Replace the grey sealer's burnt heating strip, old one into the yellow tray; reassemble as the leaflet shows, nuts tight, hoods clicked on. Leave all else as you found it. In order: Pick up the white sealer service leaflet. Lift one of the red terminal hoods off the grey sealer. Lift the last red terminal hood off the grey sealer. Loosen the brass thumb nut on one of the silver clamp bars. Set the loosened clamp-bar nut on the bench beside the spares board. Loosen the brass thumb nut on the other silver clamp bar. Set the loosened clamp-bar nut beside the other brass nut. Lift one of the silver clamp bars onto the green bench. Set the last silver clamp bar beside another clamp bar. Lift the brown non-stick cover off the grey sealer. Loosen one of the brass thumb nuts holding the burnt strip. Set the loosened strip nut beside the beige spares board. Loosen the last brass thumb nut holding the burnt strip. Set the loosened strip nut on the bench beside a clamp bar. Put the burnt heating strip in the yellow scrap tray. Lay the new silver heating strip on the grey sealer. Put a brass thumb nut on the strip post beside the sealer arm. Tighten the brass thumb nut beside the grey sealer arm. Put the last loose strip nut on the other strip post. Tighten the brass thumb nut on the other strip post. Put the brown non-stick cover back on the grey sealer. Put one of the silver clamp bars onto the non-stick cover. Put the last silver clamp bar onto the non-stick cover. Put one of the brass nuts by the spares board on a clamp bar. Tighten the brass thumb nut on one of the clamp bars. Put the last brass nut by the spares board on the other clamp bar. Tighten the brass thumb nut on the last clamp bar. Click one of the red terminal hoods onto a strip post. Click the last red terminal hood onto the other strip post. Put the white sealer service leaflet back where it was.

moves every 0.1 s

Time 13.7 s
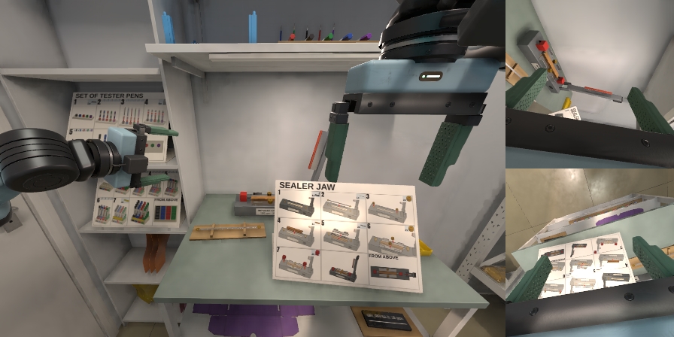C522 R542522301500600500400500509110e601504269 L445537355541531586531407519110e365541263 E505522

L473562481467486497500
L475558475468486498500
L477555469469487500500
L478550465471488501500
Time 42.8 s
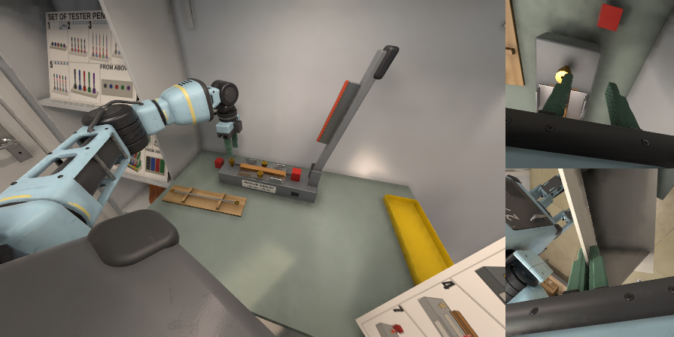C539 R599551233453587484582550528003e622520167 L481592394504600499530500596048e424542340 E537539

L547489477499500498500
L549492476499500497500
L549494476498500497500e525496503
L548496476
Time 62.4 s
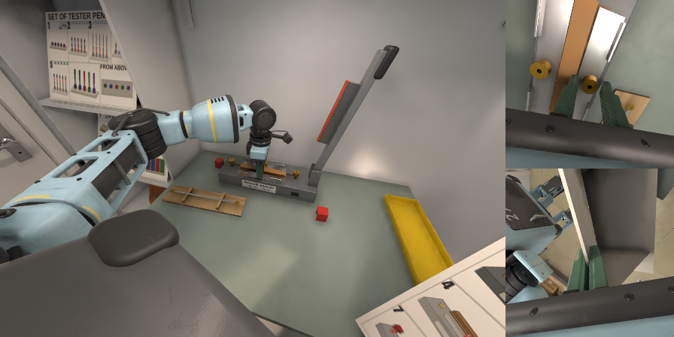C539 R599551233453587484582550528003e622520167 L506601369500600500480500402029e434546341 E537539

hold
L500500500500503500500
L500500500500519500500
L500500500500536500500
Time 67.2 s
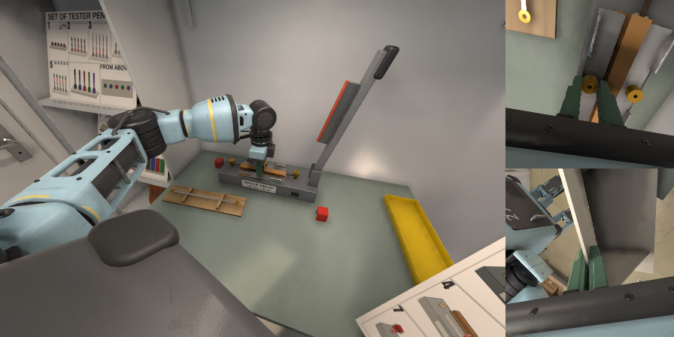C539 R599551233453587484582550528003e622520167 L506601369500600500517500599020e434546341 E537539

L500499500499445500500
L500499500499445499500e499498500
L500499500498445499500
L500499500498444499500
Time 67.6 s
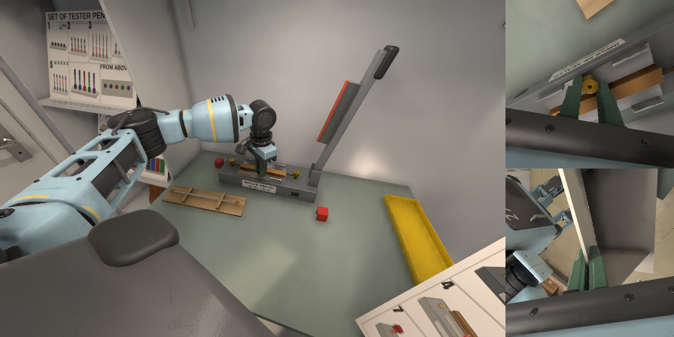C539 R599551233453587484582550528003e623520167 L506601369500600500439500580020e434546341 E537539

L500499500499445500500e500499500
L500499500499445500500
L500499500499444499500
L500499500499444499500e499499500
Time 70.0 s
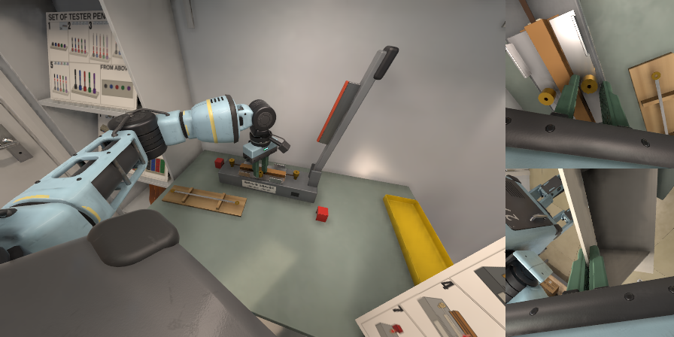C539 R599551233453587484582550528003e623520167 L506601369500600500417500444028e434547341 E537539

L500500500501555500500
L500500500501555500500
L500500500501555500500e502499501
L500500500501556501500
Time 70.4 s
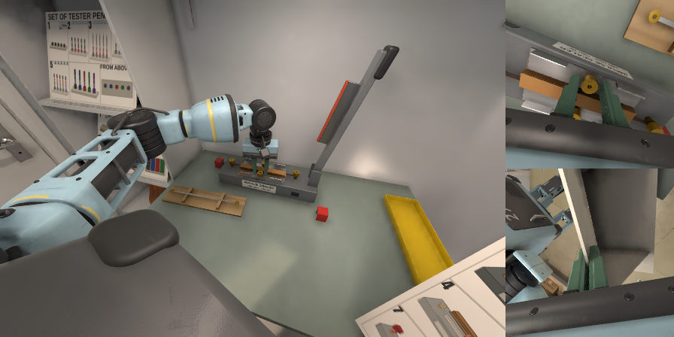C539 R599551233453587484582550528003e622520167 L506600369500600500403500523028e434546341 E537539

L500500500501555500500
L500500500501555500500e500499500
L499500500501555500500
L500500500501555500500
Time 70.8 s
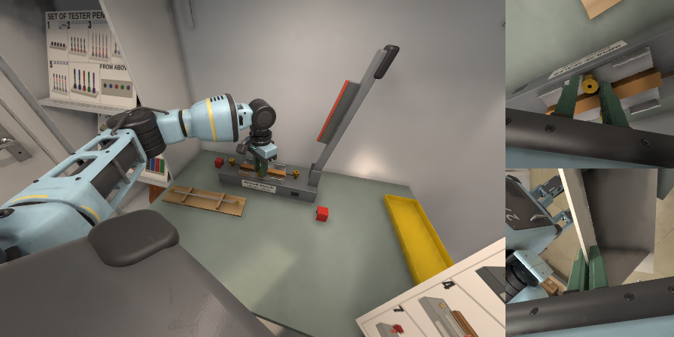C539 R599551233453587484582550528003e622520167 L506600368500600500452500588028e434546341 E537539

L500501500501555501500e501499500
L500500500501555500500
L500499500501555500500
L499501500501555500500e500499500
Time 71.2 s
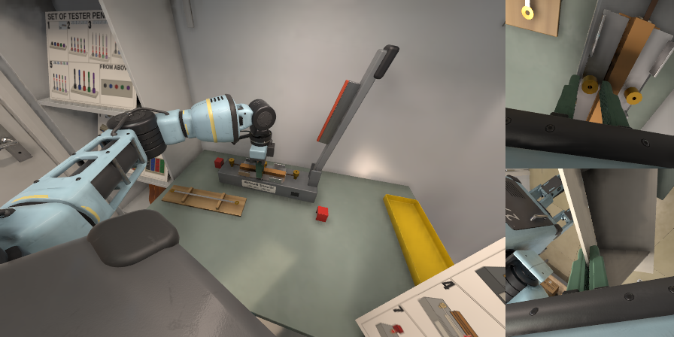C539 R599551233453587484582550528003e622520167 L506600368500600500532500595028e434546341 E537539

L500500500501555500500
L500500500501555500500
L500501500501555500500e500499500
L500500500501556500500
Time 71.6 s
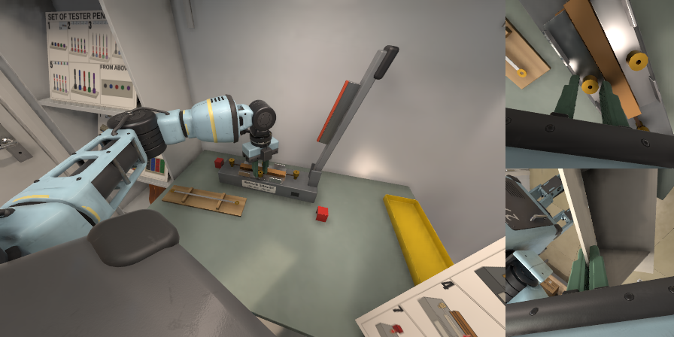C539 R599551233453587484582550528003e623520167 L506601369500600500592500540028e434546341 E537539

L500499500501555500500
L500501500501555500500
L500500501501554500500e500498500
L500500500501550500500
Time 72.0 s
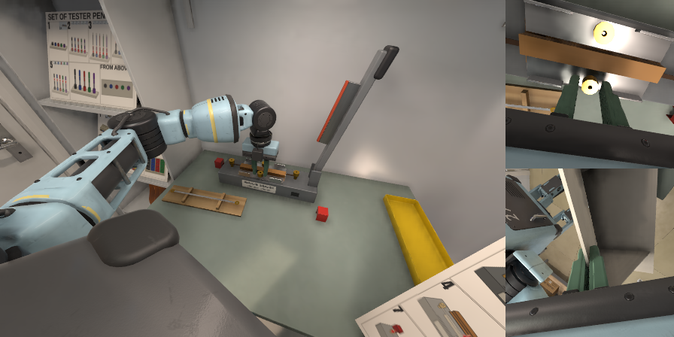C539 R599551233453587484582550528003e623520167 L506601369500600500592500461028e434546341 E537539

L500500500501544500500
L500501500501527500500
L500500500
L500500500500501500500
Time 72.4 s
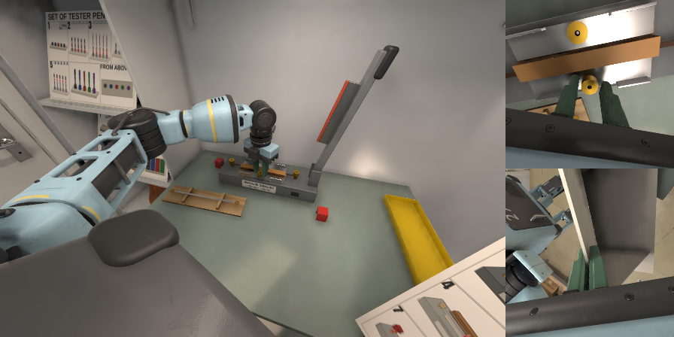C539 R599551233453587484582550528003e623520167 L506601369500600500575500433028e434546341 E537539

L500500500500500500471
hold
hold
hold
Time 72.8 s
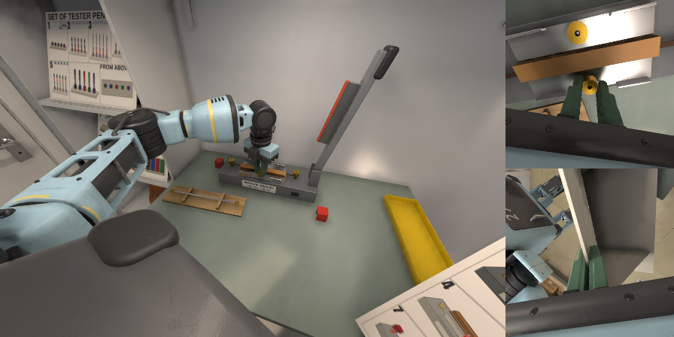C539 R599551233453587484582550528003e623520167 L506601369500600501575500433019e434546341 E537539

L500500500499497500500
L500499500499481500500
L500499500499463500500e500497500
L500499500499452500500
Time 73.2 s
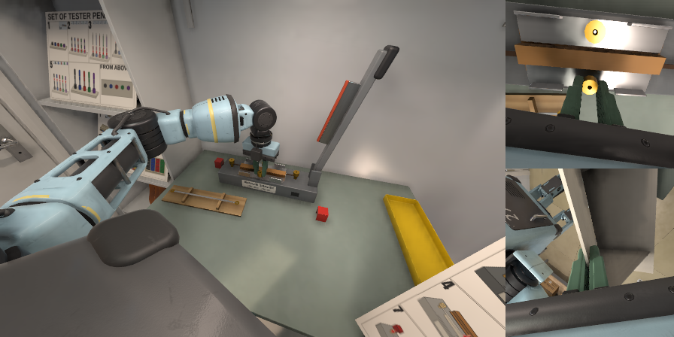C539 R599551233453587484582550528003e623520167 L506601369500600500594500465019e434546341 E537539

L500499500499448500500
L500499500499445499500
L500499500499444499500e499498500
L500499500499445500500
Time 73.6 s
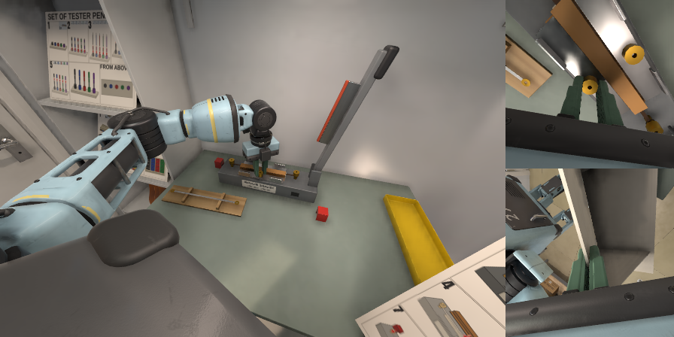C539 R599551233453587484582550528003e623520167 L506601369500600500589500545019e434546341 E537539

L500499500499445500500
L500499500499445500500
L500499500499444500500e500498500
L500498500499445500500
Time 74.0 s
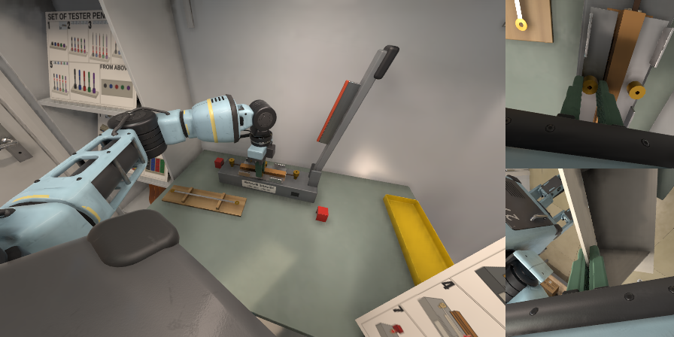C539 R599551233453587484582550528003e623520167 L506601369500600500527500596019e434546341 E537539

L500498500499445500500
L500498500499445500500e500499500
L500498500499444499500
L500498500499445499500
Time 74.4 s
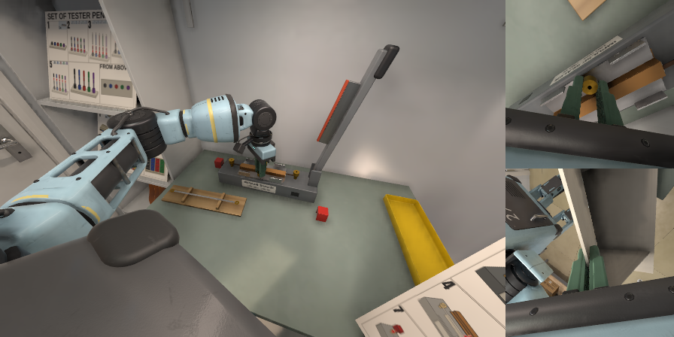C539 R599551233453587484582550528003e622520167 L506601368500600500448500585019e434546341 E537539

L500498500499445500500e501498500
L500498500499444500500
L500498500499445499500
L500498500499445499500
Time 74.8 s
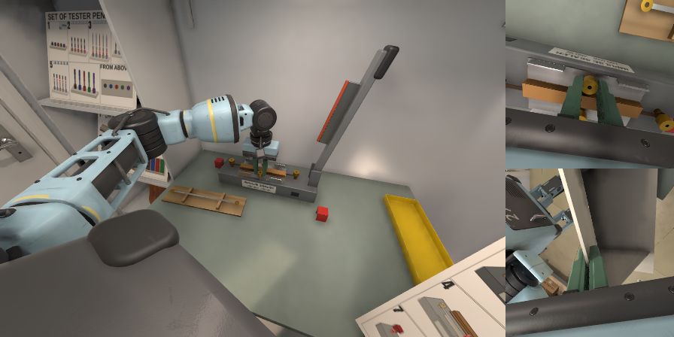C539 R599551233453587484582550528003e622520167 L506601368500600500402499519019e434546341 E537539

L500498500499445499500e499498500
L500498500499445499500
L500498500499445499500
L500498500499445499500e499499500
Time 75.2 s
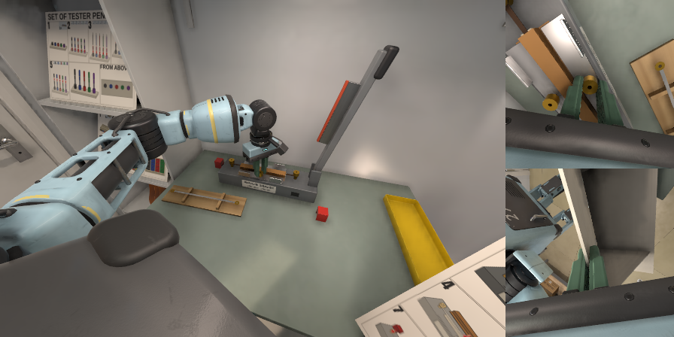C539 R599551233453587484582550528003e622520167 L506601368500600500420500440019e434546341 E537539

L500497500499446499500
L500497500499449500500
L500497500499456500500
L500497500500474500500
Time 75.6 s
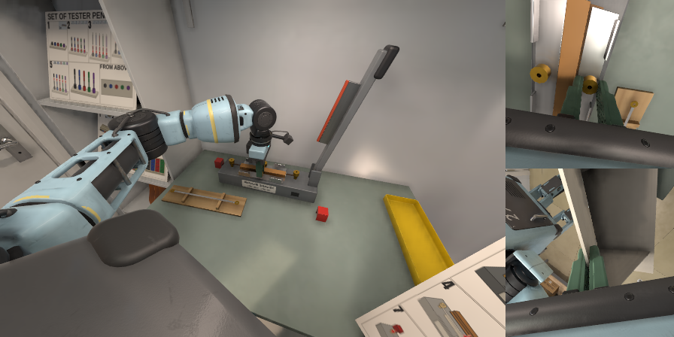C539 R599551233453587484582550528003e622520167 L506601368500600500476500403019e434547341 E537539

L500497500500490500500
hold
hold
L500497500500500500510
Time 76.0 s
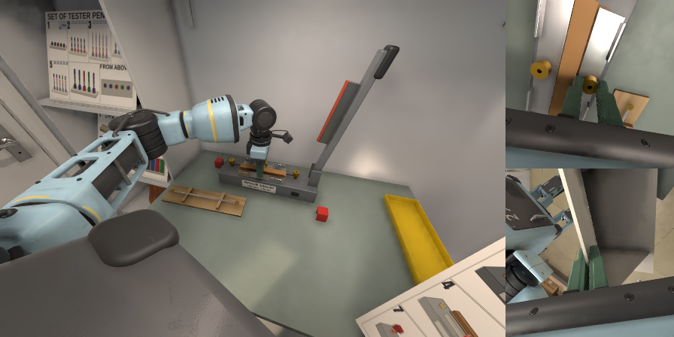C539 R599551233453587484582550528003e622520167 L506601368500600500480500402019e434547341 E537539

hold
hold
L499502499500501500500
L499502500500504500500
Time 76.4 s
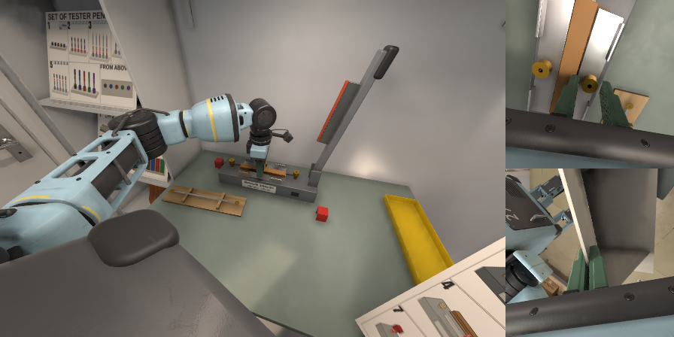C539 R599551233453587484582550528003e622520167 L506600369500600500479500402029e434546341 E537539

L499501500500519500500e500497500
L500500500500536500500
L500500500501548500500
L500501500501553500500e499499500
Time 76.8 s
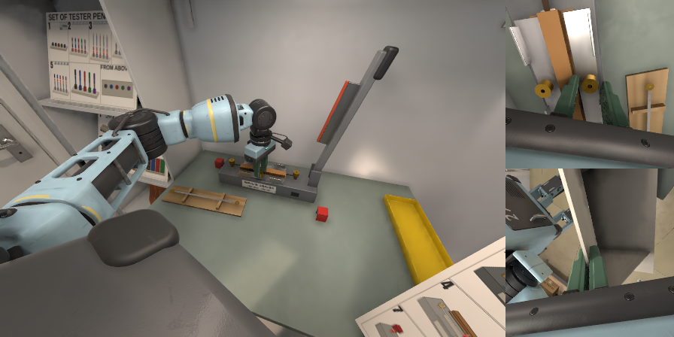C539 R599551233453587484582550528003e623520167 L506600369500600500430500429029e434546341 E537539

L500500500501554500500
L500500500501555500500
L500500500501555500500
L500500500501555500500e500498500
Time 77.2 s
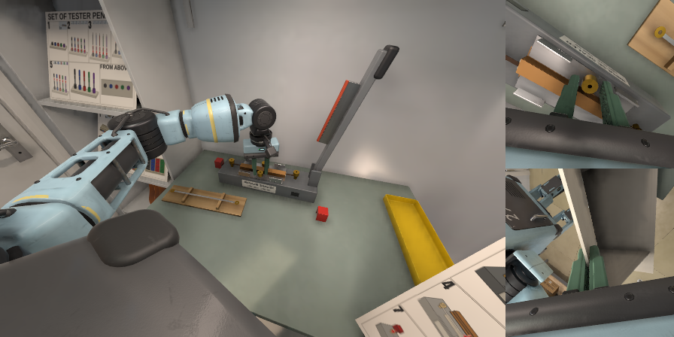C539 R599551233453587484582550528003e622520167 L506600369500600500400500503029e434546341 E537539

L500500500501555500500
L500500500501556500500
L499501500501555500500e500499500
L500500500501555500500
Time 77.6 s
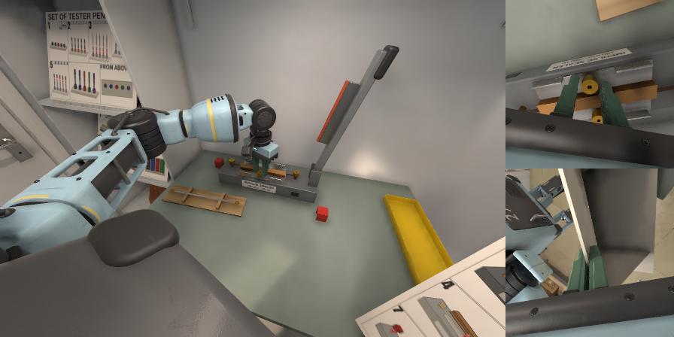C539 R599551233453587484582550528003e623521167 L506601369500600500435500576029e434546341 E537539

L500500500501555500500
L500501500501555501500
L500500500501555500500e500497500
L500500500501555500500
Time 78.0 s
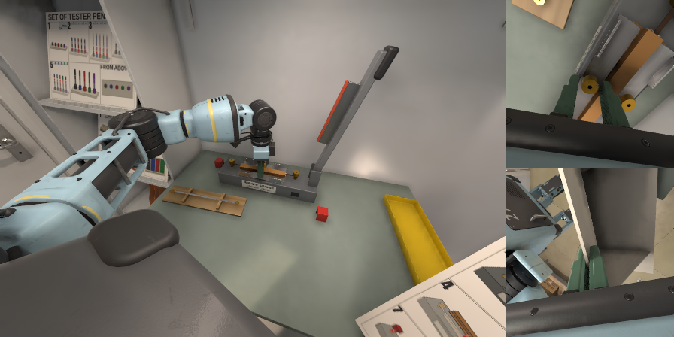C539 R599551233453587484582550528003e623520167 L506601369500600500511500599029e434546341 E537539

L500500500501555500500
L500501500501556500500
L500500500501555500500e499498500
L499500500501555500500
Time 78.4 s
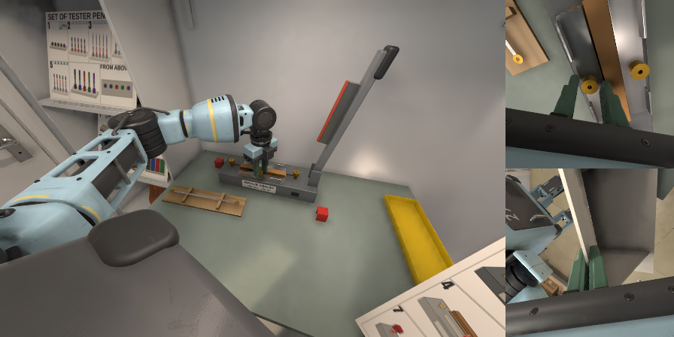C539 R599551233453587484582550528003e622520167 L506601369500600500581500558029e434546341 E537539

L500499500501555500500
L500500500501555500500e500499500
L500501500501555500500
L500500500501554500500
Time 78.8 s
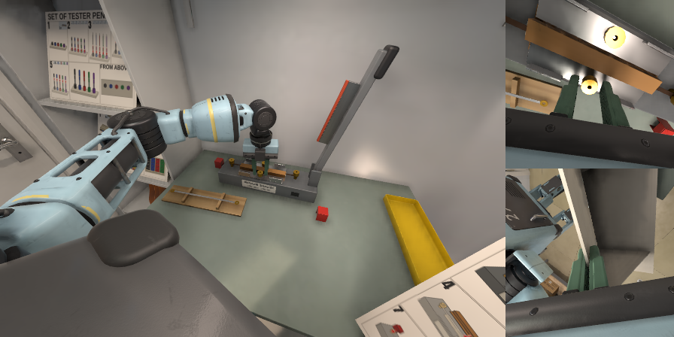C539 R599551233453587484582550528003e622520167 L506601369500600500598500480029e434545341 E537539

L500500500501551500500
L500500500501544500500e500498500
L500500500500527500500
hold
